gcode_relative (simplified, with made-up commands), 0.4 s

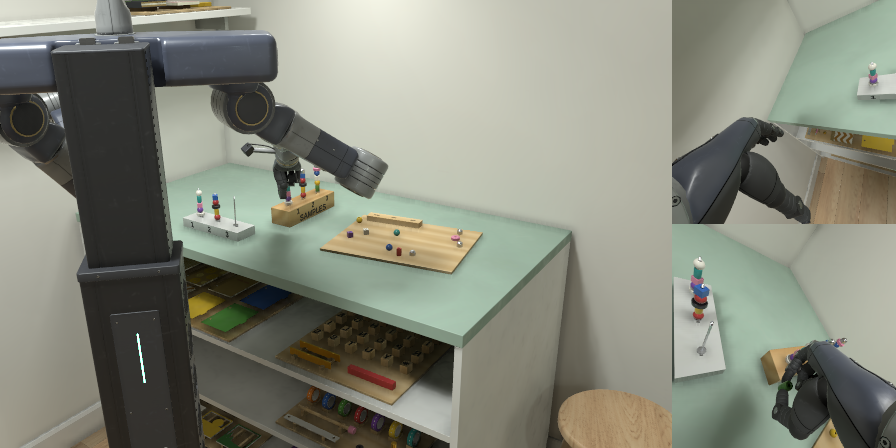R 526 -311 107, 3 0 -100, 100 -2 3, 2, tips 18 34 106, 19 57 108, 7 45 65, -10 41 58, -22 41 53. L 495 182 218, 0 0 -100, -100 0 0, 96, tips 15 12 123, 21 -106 124, 4 -106 125, -13 -107 122, -28 -104 102. Base. Camera -1185 -183 683, 92 -15 -36, -17 -99 -2

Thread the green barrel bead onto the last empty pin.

T1 G91 G1 X15.1 Y80.3 Z20.4 A0.0 B0.0 C0.0 S0.0
T2 G91 G1 X0.1 Y0.3 Z-0.1
